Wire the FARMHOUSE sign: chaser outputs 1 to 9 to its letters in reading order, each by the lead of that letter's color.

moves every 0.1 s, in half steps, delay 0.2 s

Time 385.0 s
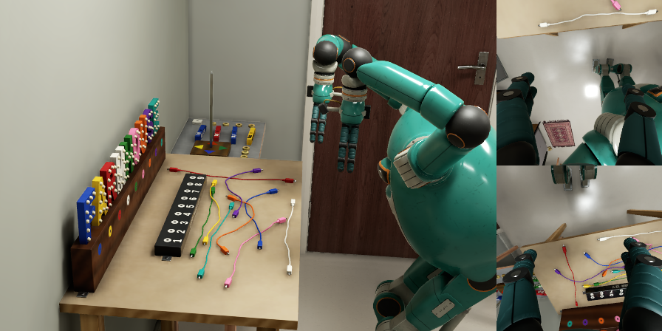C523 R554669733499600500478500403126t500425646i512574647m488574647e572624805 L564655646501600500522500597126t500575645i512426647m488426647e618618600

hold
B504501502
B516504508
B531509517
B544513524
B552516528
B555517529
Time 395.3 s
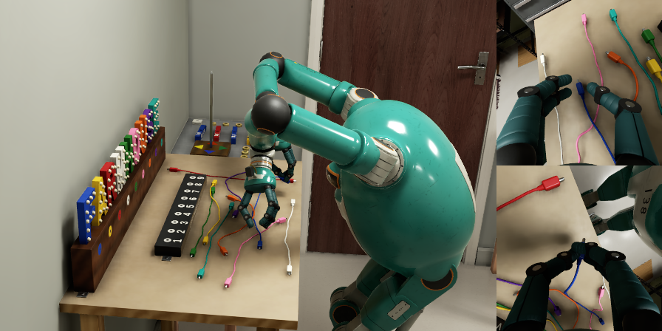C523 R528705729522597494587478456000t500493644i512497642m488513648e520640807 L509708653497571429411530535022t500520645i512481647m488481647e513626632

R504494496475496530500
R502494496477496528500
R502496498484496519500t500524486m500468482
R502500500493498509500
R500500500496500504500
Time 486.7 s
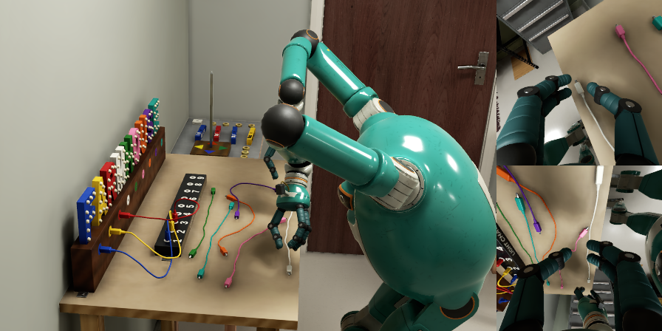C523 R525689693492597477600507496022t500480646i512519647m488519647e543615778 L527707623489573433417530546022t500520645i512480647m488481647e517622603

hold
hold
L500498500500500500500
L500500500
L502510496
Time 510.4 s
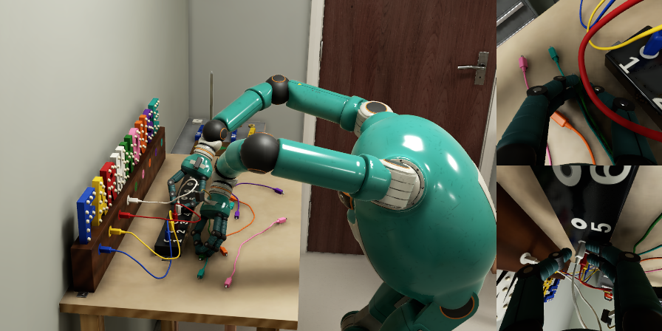C523 R454708682462569439592534482021t500480645i512517646m488519646e523651774 L474718636477571433424530558007t500513646i512492647m488487647e507642612

R504508500i500513503 L500498500i500505500
R508500505i500513504 L506492499t500489495i500508496m500510496
R511488513i500513504 L518484500t500477488i500516490m500519491
R518468524i500511503e518474524 L534470499502504498500t500476487i500515490m500520491
R523450534502500500500 L544460498505508494500t500484493i500508496m500515494e518456479
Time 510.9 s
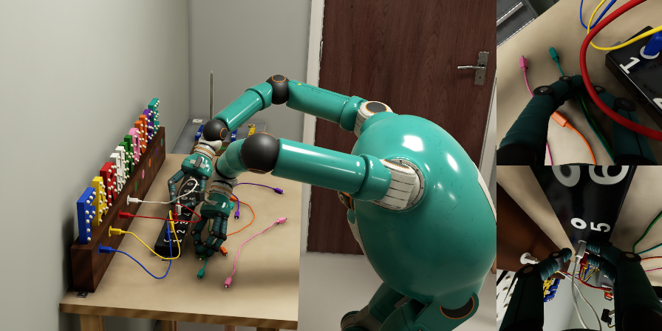C523 R454708682462569439592534482022t500480645i512520647m488519646e523651774 L475718636477571433424530558002t500512645i512499646m488488646e508641612

R525442538510498503500i500494498 L539460495509518489500t500489495i500503498m500512495e526442472
R527448538518498504500i500490497 L528470496512526483500m500513495
R523464530528496506500 L516482499514530481500
R518482522536494507500 L508490501514532483500
R517496515540492507500 L502492500513534485500
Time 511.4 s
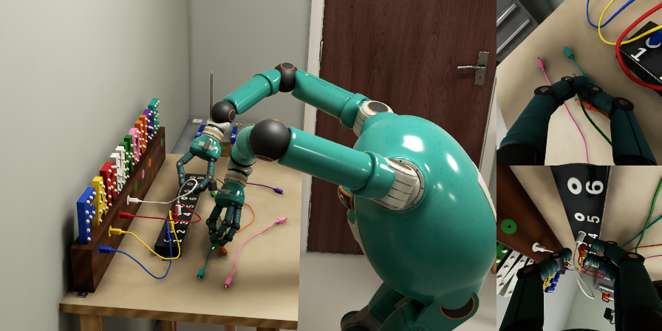C523 R460696691462573443592536485024t500480645i512524648m488519646e530642781 L484709635474577441435531569000t500509644i512502644m488487647e513631605

R517502514540492505500 L502490500513534485500
R517504514540492503500i500499500e497464468 L504490500515534487500
R515504513538490503500e497464466 L504492500515534489500
R515506511538490501500 L504492500513536489500e523508448
R515506511538490501500 L504492500513536491500
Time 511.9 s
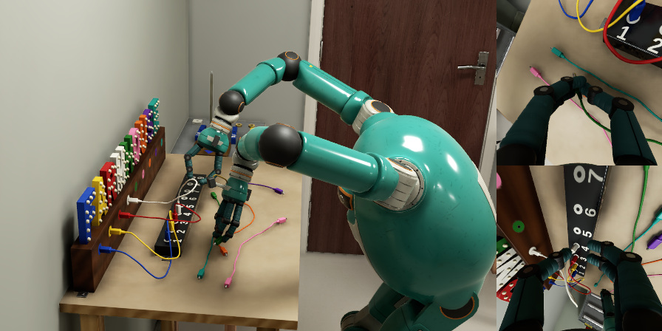C523 R465695697460586468590544505022t500480645i512520647m488519646e530632776 L485707636470587461464528589000t500509644i512502644m488487647e518629591

R515506513538490499500 L502492500513536493500
R517504514538490497500 L502492500513536493500
R515504513539490495500 L504492500510536495500
R515506511539490495500 L504492498512538497500
R515506511539490493500e492482449 L502492498512538499500
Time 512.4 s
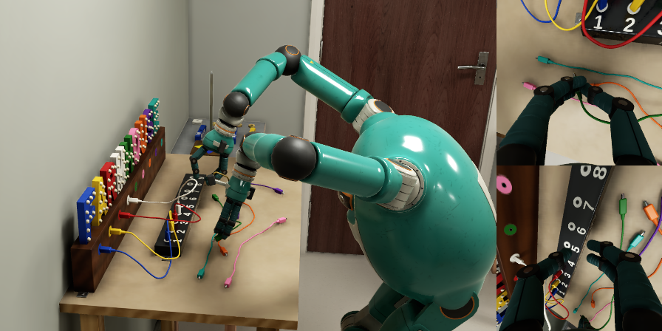C523 R469696701461592496588538528022t500480645i512519647m488519646e529625766 L486705637468593482498518598000t500509644i512502644m488487647e525631578

R515506513539490493500 L502494498512536499500
R515506513537490491500 L502496500510530499500
R515508513537490489500 L502500500506522501500
R515506513537490487500 L500500500504512500500
R515508513537492487500
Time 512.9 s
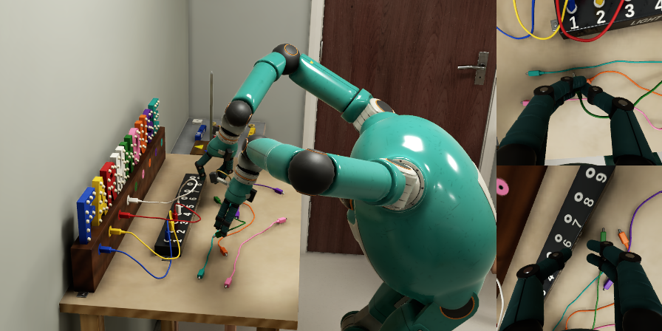C523 R473698705465590525586520547022t500480645i512519647m488519646e526622754 L487703637467594503530507595000t500509644i512502644m488487647e533634567

R511514509535492487500e491506445
R509522507535492485500e489514441
R506534505534492483500e483528438
R504542502534494483500
R500536500527496486500
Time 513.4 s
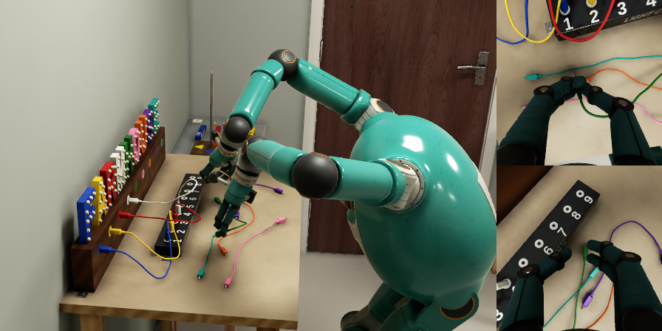C523 R477701709473581552582492556022t500480645i512519647m488519646e524623739 L487703637467594507535506594000t500509644i512502644m488487647e534634565

R500526498519496490500
R500512500510498495500
hold
hold
hold
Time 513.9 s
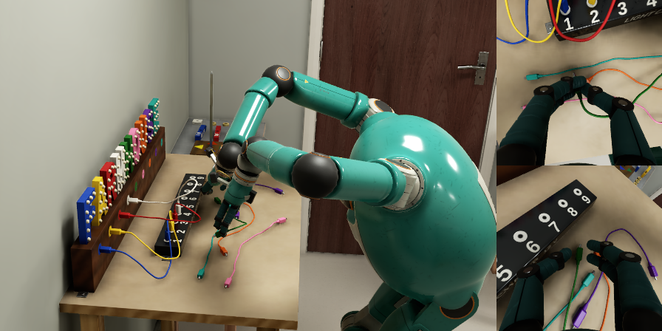C523 R478708709479571568578470555022t500480645i512519647m488519646e520632728 L487703637467594507535506594000t500509644i512502644m488487647e534634565

hold
hold
R498498500
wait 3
R506514505500490500500
R511530507500480500500
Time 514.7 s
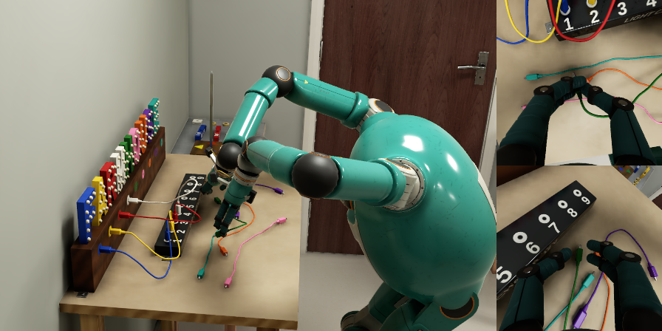C523 R477708709479570568578470555022t500480645i512519647m488519646e520632728 L487703637467594507535506594000t500509644i512502644m488487647e534634565

R511538509500480498500
R507538507500484498500
R504532502500490500500
R502522500
R500510500
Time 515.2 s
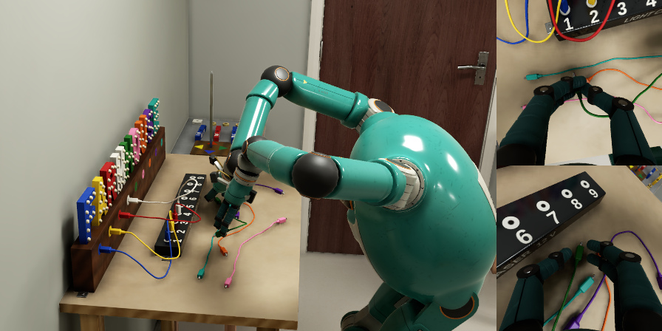C523 R479715711471570565570470565022t500480645i512519647m488519646e520633731 L487703637467594507535506594000t500509644i512502644m488487647e534634565

hold
Rt500499501
Rt500498501
Rt500502501i500495500m500497500
R502502504t500503501m500496501
R500500504t500504501i500495500e502496500
R500500504t500505500i500494500m500495500e502496500
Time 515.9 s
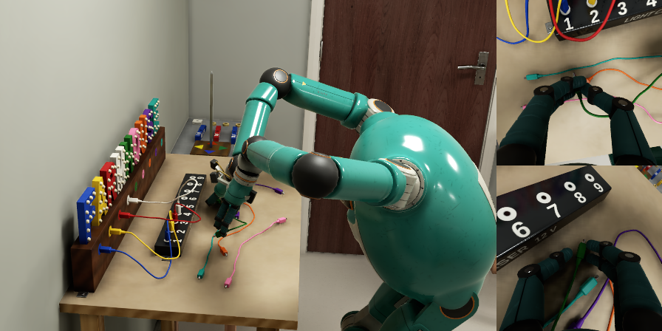C523 R479718711469570564569470566018t500482645i512517647m488517646e519634731 L487703637467594507535506594000t500509644i512502644m488487647e534634565

Rt500505500i500495500m500494500e502496500
R500500500t500505500i500494500m500494500
Rt500501500i500494500m500499500
Ri500494500
Rt500507497i500496498m500492497
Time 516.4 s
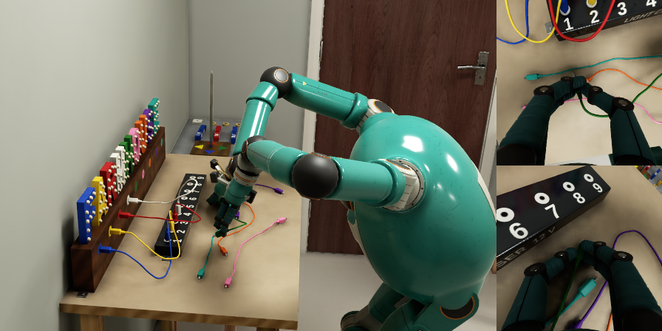C523 R479718711469570564569470566006t500488646i512509647m488512648e519633731 L487703637467594507535506594000t500509644i512502644m488487647e534634565

Rt500519491i500488494m500483493
Rt500529483i500482489m500475488
R500498500t500529482i500482489m500472485
R500488500m500470484 L500498500
R500474500t500525484i500487492m500469483 L502494500
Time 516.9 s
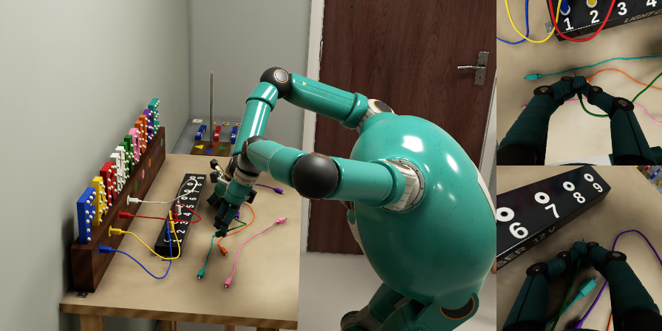C523 R479718711469570564569470566000t500493644i512498643m488513648e519634731 L487703637467594507535506594000t500509644i512502644m488487647e534634565

R502452500496502504500 L502488502
R506432499491504507500 L503480506502500502500t500490496i500505498m500514494
R512428497487508515500e526446526 L507470513505498506500e508486499
R519438494480514520500e528446526 L511464517507498507500e512484497
R525456492476516524500 L512458525509498507500e508484503
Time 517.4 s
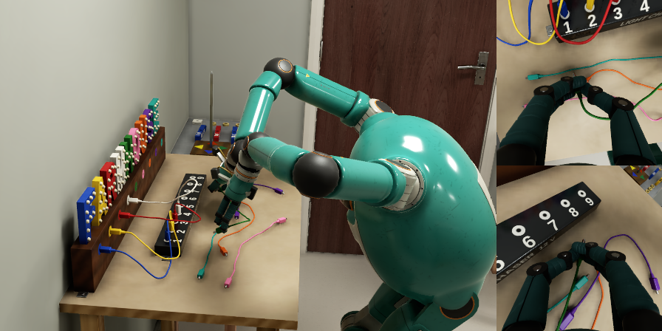C523 R480706711468572562571476566000t500493644i512497642m488513648e522627734 L487700638466594507534505594000t500509644i512502644m488487647e535634565

R527474490476516524500 L511454533511500507500e506484505
R527482488476516524500 L507450537509500509500
R527486488476516522500 L503452536509498509500
R525486488474516520500 L497456538511498507500
R523488486472516520500 L491458539511500507500
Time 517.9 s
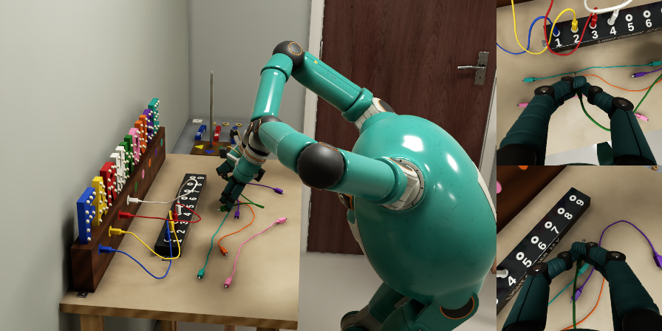C523 R486697708459576550582506557000t500493644i512497642m488513648e528616741 L490688646458590515533500594000t500509644i512502644m488487647e537629566

R519486484472516520500 L486460541509500507500
R514486481472518518500e504500524 L482462543509498509500
R504488482472518518500t500524485m500468482e495514530 L474466542511498509500t500489495
R493492483473518516500 L468470541511500507500
R485494485471516516500 L464474539509500507500
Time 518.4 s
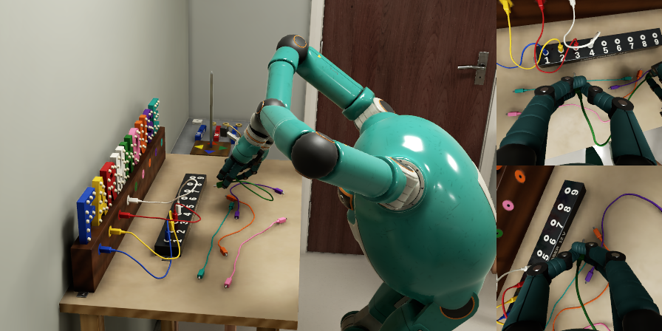C523 R491693703452580537586534538000t500493644i512497642m488513648e531613747 L486677657452585522532493594000t500509644i512502644m488487647e534626571

R479496486471516516500 L463480539509500509500e484490527
R475498490469518513500 L459484539511500509500
R471500491469518513500 L455484538511498507500
R468502493469516513500 L453488538511498507500
R468502493469516511500 L451492538509500509500
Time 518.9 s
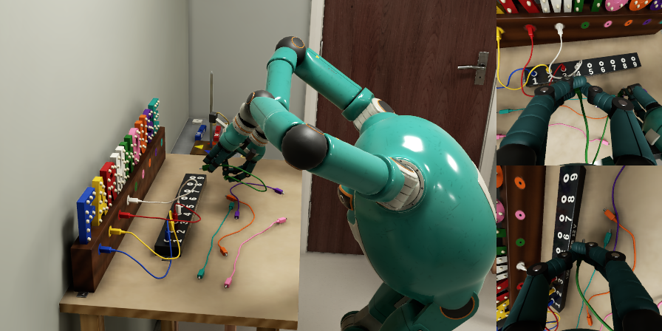C523 R486692699446581523584553512000t500493644i512497642m488513648e530616754 L476671668446579530532486594000t500509644i512502644m488487647e529624578

R468502493469518511500 L449496536509500509500
R466504493467518509500 L445496535511500507500
R466504495467516509500 L443500533511500507500e479508528
R464504497467516507500 L443504533511500507500
R464504497467516505500 L441516533509500507500
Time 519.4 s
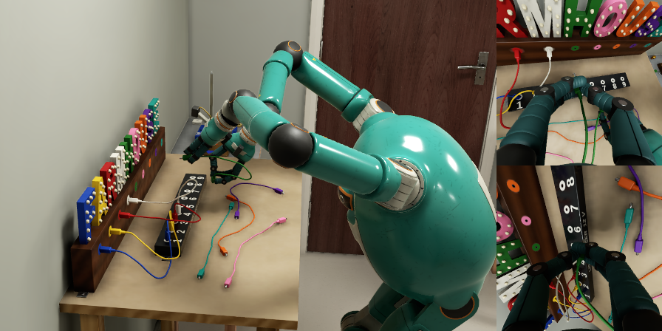C523 R477693697440580508578560482000t500493644i512497642m488513648e529621760 L462669678442572537533479592000t500509644i512502644m488487647e522626585

R464504497467516505500t500524486m500467481e498520522 L437532531509500507500
R464506497467516505500e498520522 L433552530511500509500
R464508497466516503500e496528524 L433568530511500509500t500486493i500508496m500517493
R464514497466516503500e494534524 L441576527511500507500t500483491i500510495m500519492
R464522497466516503500e492536519 L450576522511500507500t500480489i500512493m500522490
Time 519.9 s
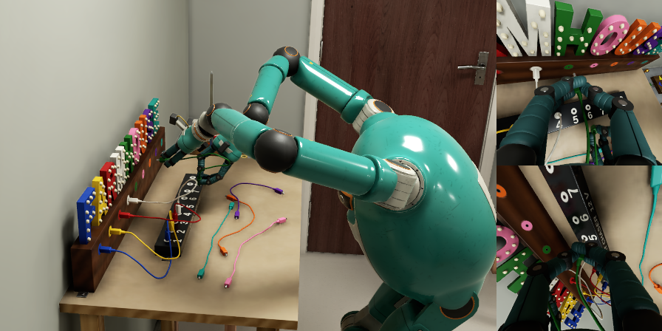C523 R468694696437577493570554453000t500493644i512497642m488513648e528627767 L445677687437564544534473590000t500509644i512502644m488487647e515633594

R466532493466516501500 L465570513511500507500t500477487i500514492m500524489
R470538493466514499500 L479564506511500507500t500475484i500515490m500526486
R480534494472510500500 L490550503509500507500t500476485m500526487
R486522497480508500500 L496532500506500505500t500482490i500510494m500522490
R494510497490504499500 L500512500t500488494i500506497m500518492
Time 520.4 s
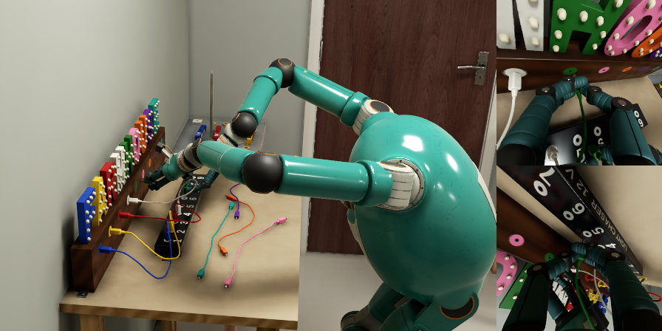C523 R459701694435573479562535429000t500493644i512497642m488513648e526637772 L434696691434556550536466587000t500507643i512504643m488487647e509647598

Lt500490496i500504499m500516494
Li500504498
Rt500523487 Lt500489495
R500502500498500500500
R500508500494500499500
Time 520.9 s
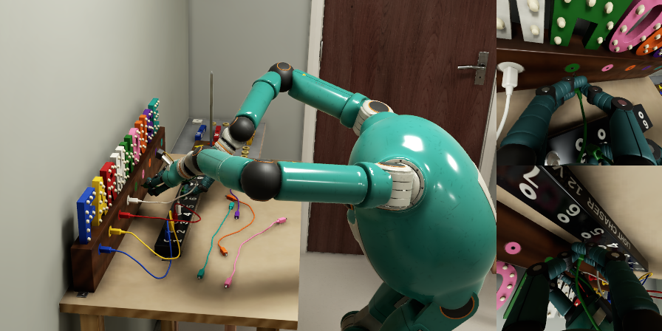C523 R458703694434571476560530426000t500493644i512497642m488513648e526641774 L434698691433554551537465586000t500509644i512503644m488487647e508652597

R498514498490500501500
R496516498492500501500m500466480
R494512495496500500500
R492506495
R494506495
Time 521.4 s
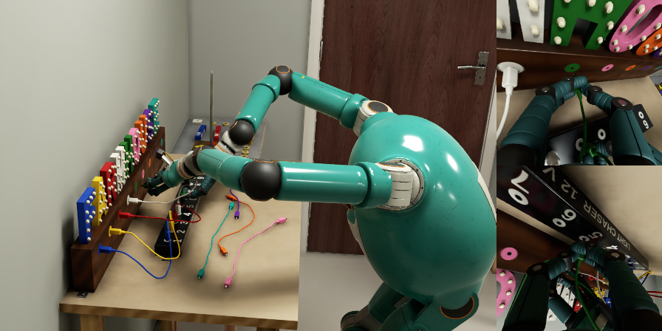C523 R457706693434570472560526424000t500493644i512497642m488513648e525644775 L434698691433554551537465586000t500509644i512503644m488487648e508652597

R496508498
R500510500
R502516502
R502520502
hold
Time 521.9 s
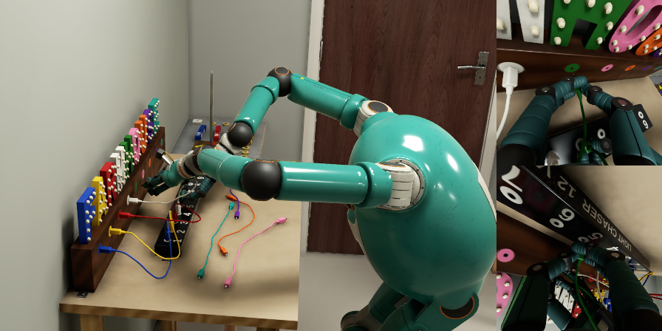C523 R456707692434569471560526424000t500493644i512497642m488513647e525645774 L434698691433554551537465586000t500509644i512503644m488487648e508652597

hold
hold
hold
R498520500
R496526498
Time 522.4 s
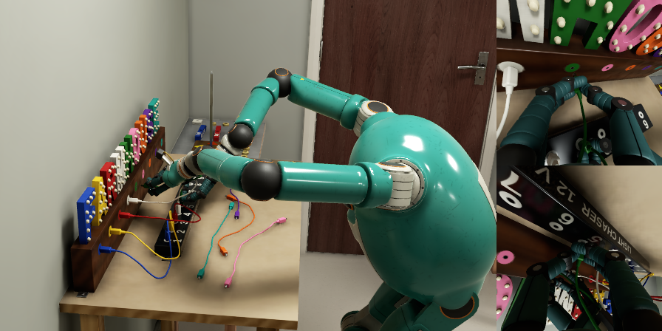C523 R456708693434569471560526424000t500493644i512497642m488512647e525646775 L434698691433554551537465586000t500509644i512503644m488487648e508652597

R496528498
R496524498
R498524498t500528482m500472486
R500524500
R500522500
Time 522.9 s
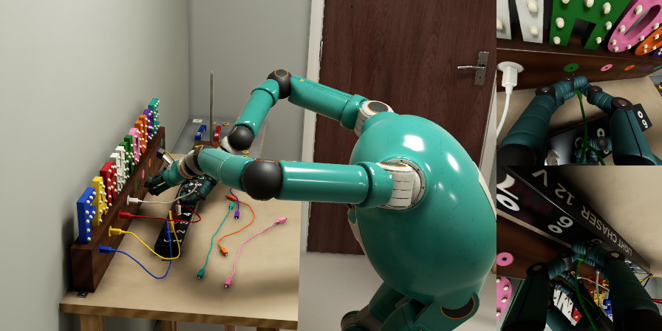C523 R456709693433569471559526424000t500493644i512497642m488512647e524647775 L435698692433554551537465586000t500509644i512503644m488487648e508652597

R498518498
R498508498
R500498498
R500496498
hold
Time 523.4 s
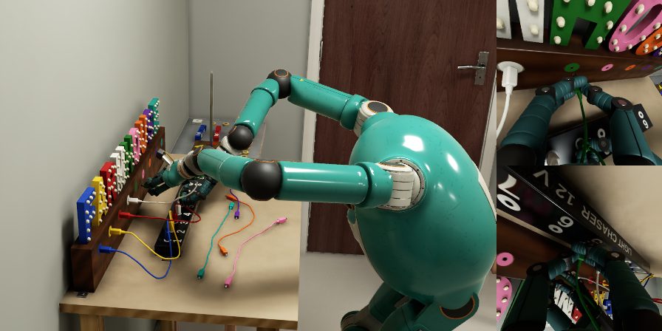C523 R456709693434569471560526424000t500494644i512497642m488513648e524647775 L434698691433554551537465586000t500509644i512503644m488487648e508652597

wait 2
R500500500t500520488i500491495m500477489
Rt500507496i500497498m500492497
Rt500499500i500501500m500501500
Rt500498500i500502500m500502500
R500500500t500497500i500503500m500503500
R502500498t500497500i500504500m500503500
Rt500492501i500514503m500506499
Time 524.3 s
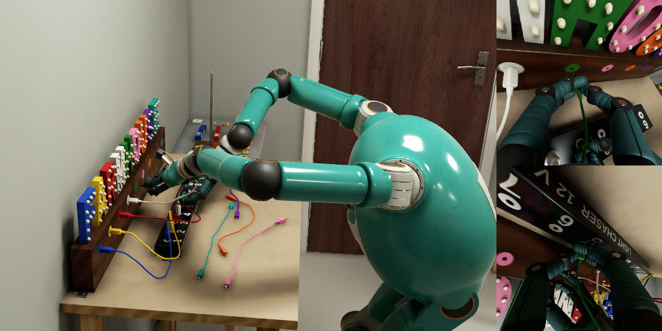C523 R456709693434570472560525424000t500491644i512499642m488516648e525646775 L434698691433554551537465586000t500509644i512503644m488487648e508652597

Rt500491501i500516503m500503498
Ri500514503m500501499
Ri500508502
Ri500505502m500499500
Ri500505502
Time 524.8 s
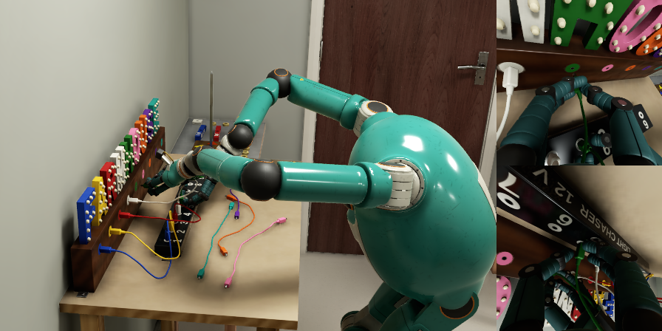C523 R457709692434570472560526424018t500482645i512514645m488520647e524646775 L434698691433554551537465586000t500509644i512503644m488487648e508652597

R502504500i500505502
Ri500506502
Rt500499501
Ri500507502
Ri500508502
hold
R504502500i500509503 L496500500500498500500
R506498503i500509503 L490500501500494502500
R514488505i500509503e505486506 L486502503
R523474508e515476513 L488504503
R531458513502500498500i500502500e521466518 L492506503
